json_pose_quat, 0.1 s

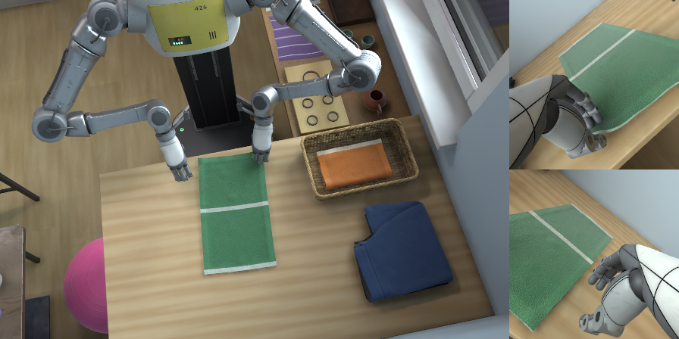R 418 -123 81, 3 6 -100, 99 11 3, 48, tips 13 19 134, 25 83 135, 7 83 135, -11 83 131. L 390 142 24, -1 -6 -100, -98 19 0, 18, tips 16 -33 135, 25 -67 136, 6 -68 136, -11 -68 131. Base. Camera 1072 62 1534, -38 4 -92, 18 98 -4
{"right": {"position": [0.418, -0.123, 0.081], "rotation": [0.009, -0.667, -0.745, -0.031], "gripper": 0.048, "thumb": [0.013, 0.019, 0.134], "index": [0.025, 0.083, 0.135], "middle": [0.007, 0.083, 0.135], "ring": [-0.011, 0.083, 0.131]}, "left": {"position": [0.390, 0.142, 0.024], "rotation": [0.024, 0.635, -0.772, 0.019], "gripper": 0.018, "thumb": [0.016, -0.033, 0.135], "index": [0.025, -0.067, 0.136], "middle": [0.006, -0.068, 0.136], "ring": [-0.011, -0.068, 0.131]}, "base": [0.000, 0.000, 0.000]}

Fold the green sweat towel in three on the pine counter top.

{"right": {"thumb": [0.014, 0.019, 0.134]}, "left": {"position": [0.387, 0.142, 0.027], "rotation": [0.024, 0.638, -0.769, 0.019], "gripper": 0.033, "thumb": [0.015, -0.024, 0.135], "index": [0.025, -0.077, 0.136], "middle": [0.006, -0.078, 0.136], "ring": [-0.011, -0.078, 0.131]}, "base": [0.000, 0.000, -0.001]}
